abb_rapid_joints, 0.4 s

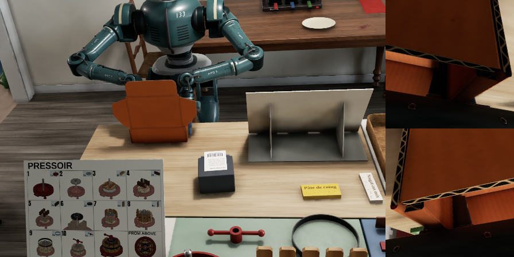R joints 71 33 -87 100 43 -75 73, 542 -111 22, 52 0 -85, 0 100 0, 10. L joints 69 32 -85 100 42 -76 73, 542 109 22, 52 1 -86, -1 100 0, 9. Torso joints 324. Base. Camera 2120 410 1021, -84 -15 -52, -11 99 -9
T_ROB_R: MoveAbsJ [70.5,32.8,-87.3,100.4,42.6,-74.6,73.2], vmax, fine, tool0;
T_ROB_R: g_MoveTo 9.6;
T_ROB_L: MoveAbsJ [69.2,32.2,-85.5,100.1,42.0,-76.0,72.9], vmax, fine, tool0;
T_ROB_L: g_MoveTo 9.0;
Set_torso [324.0];
Set_base [0.0,0.0,0.0];

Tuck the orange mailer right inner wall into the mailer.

T_ROB_R: MoveAbsJ [70.0,33.2,-87.7,100.7,41.1,-74.1,73.7], vmax, fine, tool0;
T_ROB_R: g_MoveTo 29.6;
T_ROB_L: MoveAbsJ [69.0,32.4,-85.7,100.9,40.7,-75.8,73.5], vmax, fine, tool0;
T_ROB_L: g_MoveTo 30.0;
Set_torso [322.8];
Set_base [0.2,-0.1,0.0];
